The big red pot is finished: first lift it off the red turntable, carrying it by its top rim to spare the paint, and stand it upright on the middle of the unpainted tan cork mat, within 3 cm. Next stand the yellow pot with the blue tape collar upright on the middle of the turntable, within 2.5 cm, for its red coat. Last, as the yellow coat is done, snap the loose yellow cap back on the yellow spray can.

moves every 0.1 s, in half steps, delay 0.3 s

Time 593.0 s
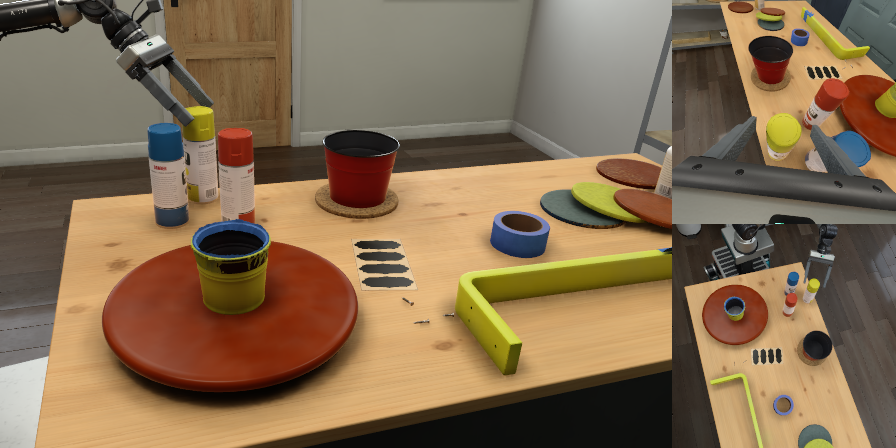C527 R434594557569572488483500401101e306560531

R494444501
R496464500
hold
hold
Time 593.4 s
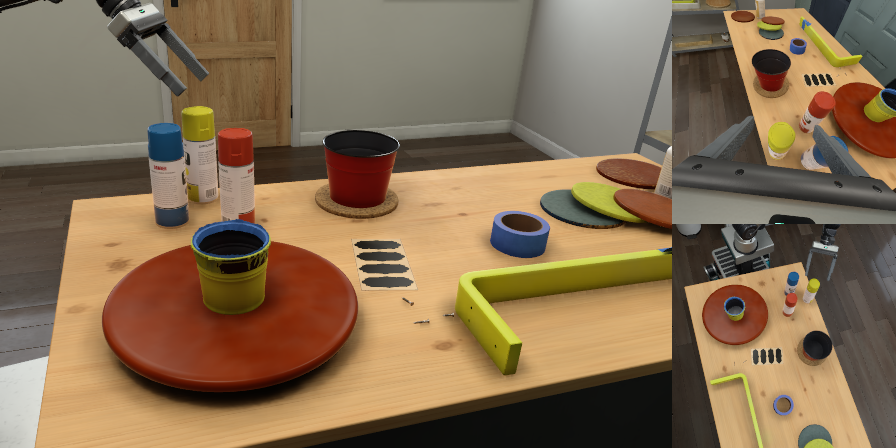C527 R431578557568572488483500401110e307554530

hold
hold
hold
hold
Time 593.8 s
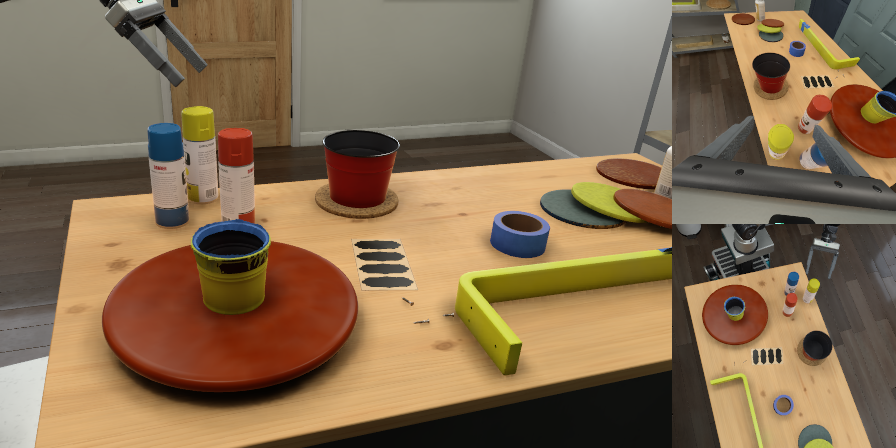C527 R431574557569572488483500402110e308552529

hold
hold
hold
hold
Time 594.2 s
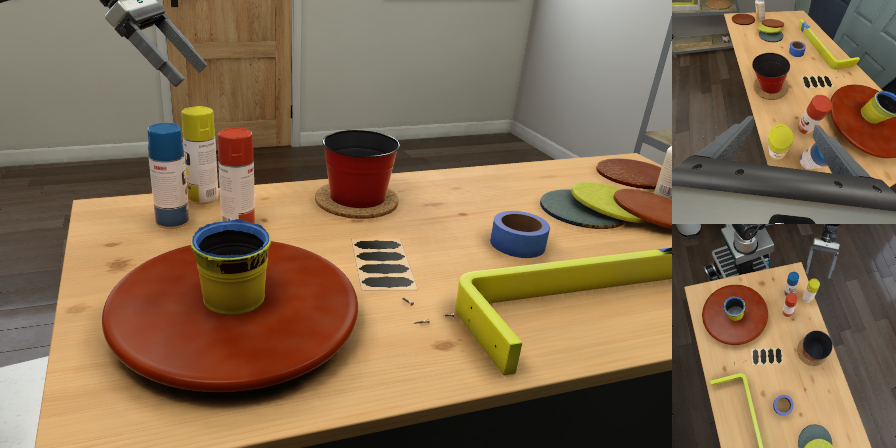C527 R431574557569572488483500402110e308552529

hold
hold
hold
hold
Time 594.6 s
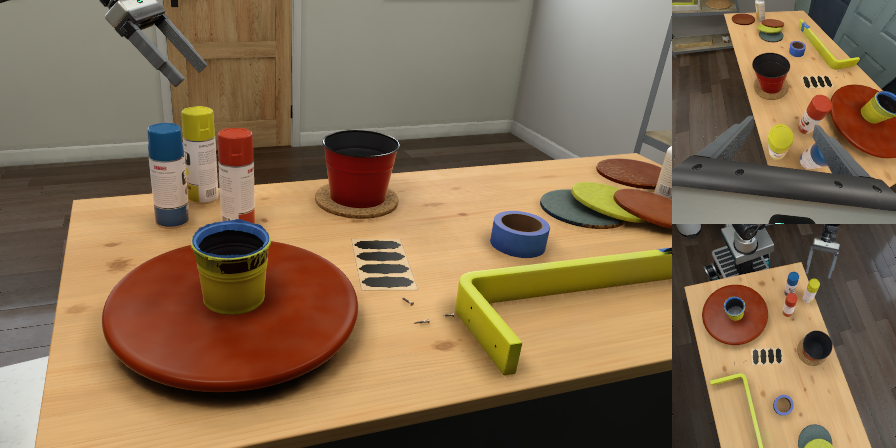C527 R431574557569572488483500402110e308552529

done
